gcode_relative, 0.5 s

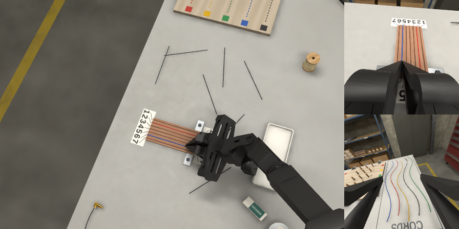R 197 -733 171, 91 -6 -41, -14 -98 -16, 66. L 449 113 16, 68 -7 -73, -10 -99 1, 1. Camera 370 389 941, 14 -35 -93, -97 -24 -6

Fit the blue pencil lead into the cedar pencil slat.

T2 G91 G1 X-8.1 Y1.8 Z5.7 A0.3 B0.2 C0.0 S0.0
